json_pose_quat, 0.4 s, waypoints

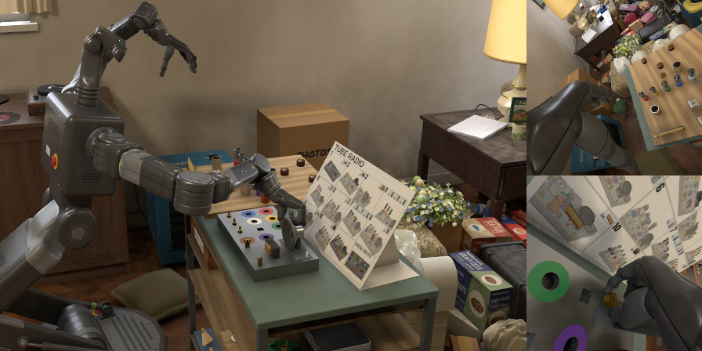R 513 -468 61, -14 -36 -92, 93 -37 1, 6, tips 6 31 124, 25 60 126, 7 45 69, -10 42 61, -21 40 56. L 434 192 404, 0 0 -100, -100 0 0, 96, tips 15 12 123, 21 -106 124, 4 -106 125, -13 -107 122, -28 -104 102. Base. Camera -415 -1997 1006, 44 81 -39, 88 -47 1
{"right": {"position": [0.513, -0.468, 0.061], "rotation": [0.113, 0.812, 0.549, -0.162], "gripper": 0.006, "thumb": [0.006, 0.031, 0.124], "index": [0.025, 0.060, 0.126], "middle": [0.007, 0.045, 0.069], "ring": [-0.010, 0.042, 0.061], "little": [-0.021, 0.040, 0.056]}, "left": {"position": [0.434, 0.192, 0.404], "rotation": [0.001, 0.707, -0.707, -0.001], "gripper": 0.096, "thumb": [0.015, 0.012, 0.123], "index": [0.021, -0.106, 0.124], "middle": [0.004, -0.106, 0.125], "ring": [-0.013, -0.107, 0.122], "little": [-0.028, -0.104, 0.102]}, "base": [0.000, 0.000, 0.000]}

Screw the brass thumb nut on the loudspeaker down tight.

{"right": {"gripper": 0.000, "thumb": [0.019, 0.046, 0.119], "index": [0.018, 0.047, 0.120], "little": [-0.021, 0.040, 0.055]}, "left": {"rotation": [0.000, 0.707, -0.707, -0.001]}}
